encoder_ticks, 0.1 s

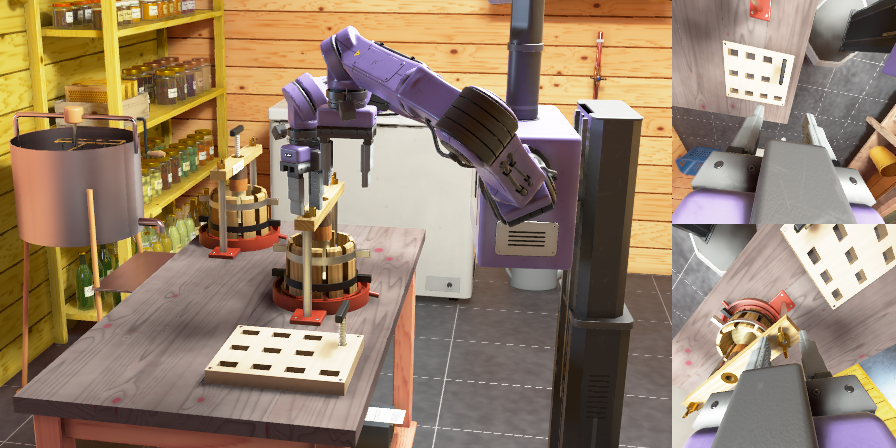R joints 108 12 89 87 -35 -114 -31, 453 43 241, 0 0 -100, 58 81 0, 42. L joints 154 59 60 121 -9 -122 3, 360 221 341, 0 0 -100, -100 9 0, 56. Torso joints 699. Base. Camera 230 1738 712, 9 -95 -28, -100 -10 0
3277,2179,3055,3042,1653,751,1698,42,3798,2715,2732,3421,1950,663,2084,56,699,0,0,2048

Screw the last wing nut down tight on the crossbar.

3278,2177,3054,3040,1654,751,1698,2,3798,2717,2732,3422,1950,662,2084,56,699,0,0,2048
